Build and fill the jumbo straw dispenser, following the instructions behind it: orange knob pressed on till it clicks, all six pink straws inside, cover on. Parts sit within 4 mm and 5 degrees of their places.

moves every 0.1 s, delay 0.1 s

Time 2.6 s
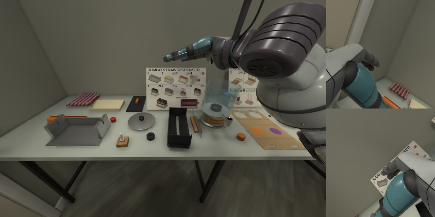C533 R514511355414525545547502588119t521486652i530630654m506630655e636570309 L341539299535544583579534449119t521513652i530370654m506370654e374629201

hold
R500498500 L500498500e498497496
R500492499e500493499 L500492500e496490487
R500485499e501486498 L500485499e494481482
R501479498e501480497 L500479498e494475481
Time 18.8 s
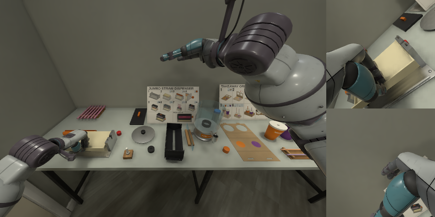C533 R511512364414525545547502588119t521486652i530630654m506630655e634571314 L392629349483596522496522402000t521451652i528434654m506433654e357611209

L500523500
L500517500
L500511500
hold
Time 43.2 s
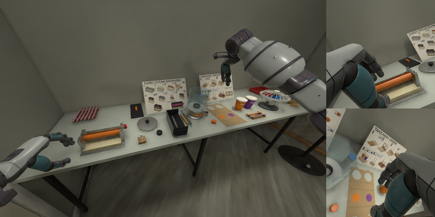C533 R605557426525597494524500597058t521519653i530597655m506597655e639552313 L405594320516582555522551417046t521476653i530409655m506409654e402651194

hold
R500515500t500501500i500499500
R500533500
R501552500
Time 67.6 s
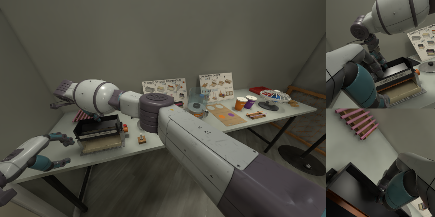C533 R397608392533594496472514595000t522548653i529566655m506565654e495553329 L405594320516582555522551417046t521476653i530409655m506409654e402651195

hold
hold
R500501500
R501503500
R501504500
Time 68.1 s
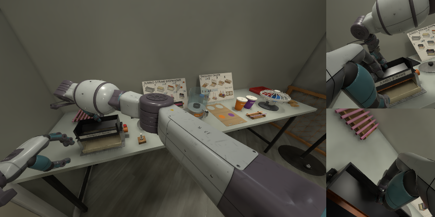C533 R397609392533594496472514595000t522548653i529566655m506565654e495554329 L405594320516582555522551417046t521476653i530409655m506409654e402651195

R501504500
R500504500
R500504500
R500504500
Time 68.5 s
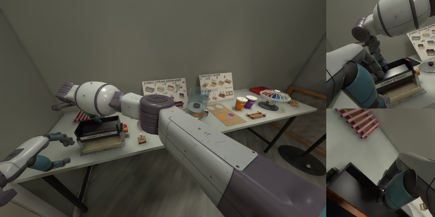C533 R397611392533594496472514595000t522548653i529566655m506565654e495555329 L405594320516582555522551417046t521476653i530409655m506409654e402651195

R500503500
hold
R500503500
hold
R500500500
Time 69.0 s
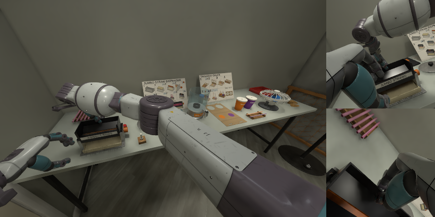C533 R397611392533594496472514595000t522548653i529566655m506565654e495555329 L405594320516582555522551417046t521476653i530409655m506409654e402651195

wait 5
Rt502525489i500482492m500493496
Rt500508498i500495498m500498499
R499501499t500499500i499500500m500501500
R499501499500500500500i499501500
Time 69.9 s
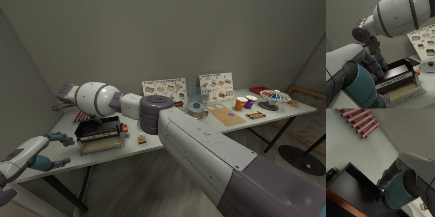C533 R397611392533594496472514595000t522546653i530566655m506566654e495555329 L405594320516582555522551417046t521476653i530409655m506409654e402651195

Rm500501500
R500498500t500500499i500501500m500501500
R500487500t500498500i499503500m500504500
R501475501t500493500i499509499m500508500
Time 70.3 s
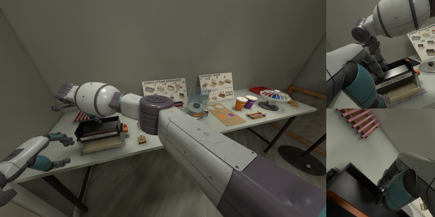C533 R397610392533594496472514595003t521545653i529569655m506568654e495554329 L405594320516582555522551417046t521476653i530409655m506409654e402651194

R507469503502503500500t500490500i500512499m500511500e506480505
R517471506505508499500t500489500i501512500m500511500e512474508
R534476513509515498500m500508500e521477513
R550482519512522498500t500497500e529486516
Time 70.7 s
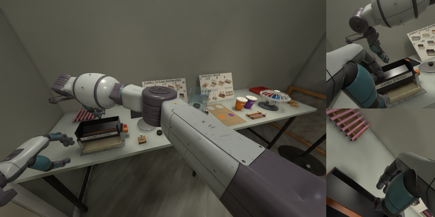C533 R404598395534594499484507598028t521534653i530582655m506581654e500545333 L405594320517582555522551417046t521476653i530409655m506409654e402651195

R559488521513524499500e537494517
R562491521513523500500e539497517
R564497520511520502500e545502518
R565502518508518503500e550506517
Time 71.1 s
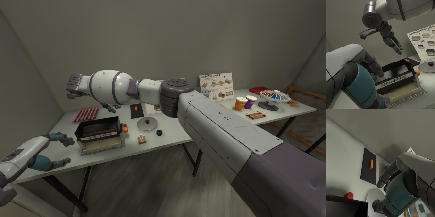C533 R430594404533594506516488598030t521533653i530583655m506583654e518544341 L405594320517582555522551417046t521476653i530409655m506409654e402651194

R565505518506516505500e554508515
R565508517505514506500e557509512
R566509516505513506500e559510509
R566508516504513507500e557511506
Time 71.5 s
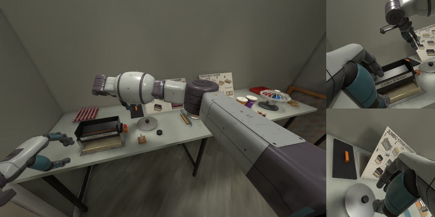C533 R453596410527596508535482592030t521533653i530583655m506583654e536546345 L405594320517582555522551417046t521476653i530409655m506409654e402651195

R565509516504514507500e557511502
R565508516504514507500e554510500
R565510515504514506500e552511497
R565509515503514506500e550509495
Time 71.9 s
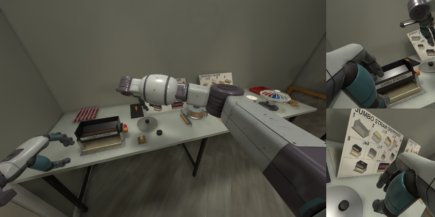C533 R480600416518598510554482582030t521533653i530583655m506583654e561551346 L405594320517582555522551417046t521476653i530409655m506409654e402651194

R565510514504515507500e548509493
R565513512504516507500e548513490
R564515510505517507500e544514489
R564518508505519507500e540514488
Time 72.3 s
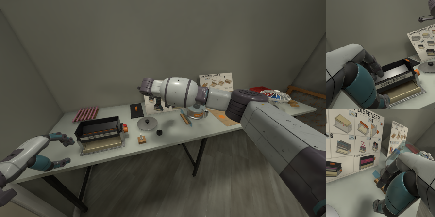C533 R511605423509599514575484565030t521533653i530583655m506583654e586557342 L405594320517582555522551417046t521476653i530409655m506409654e402651195

R563520505506521507500e539515486
R562521503507522506500e536515485
R558523501506522506500e531516485
R552522500506521506500e527513486
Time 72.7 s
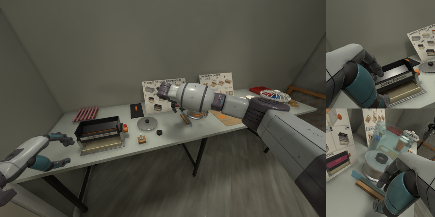C533 R533613424505598521590487541030t521533653i530583655m506583654e599562338 L405594320517582555522551417046t521476653i530409655m506409654e402651195

R539518499504516504500
R526513499503511503500
R512506500502506501500
R504502500
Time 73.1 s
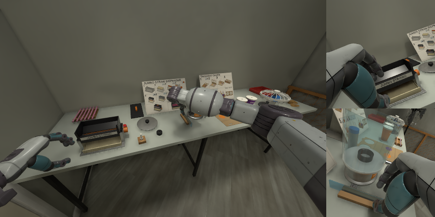C533 R549620424503597526598492519030t521533653i530583655m506583654e608567332 L405594320516582555522551417046t521476653i530409655m506409654e402651195

hold
hold
R503509507499500500500t500501500i500498500m500499500
R507519515t500504500i500495500m500495500
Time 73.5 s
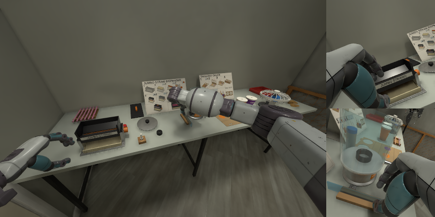C533 R549621425503597526598491519029t521533653i530582655m506583654e607568333 L405594320516582555522551417046t521476653i530409655m506409654e402651195

R508526517i500495500
R506526514t500504500
R503523507t500499500m499500500
R501519502t500505499i500495499m500498499e497505500
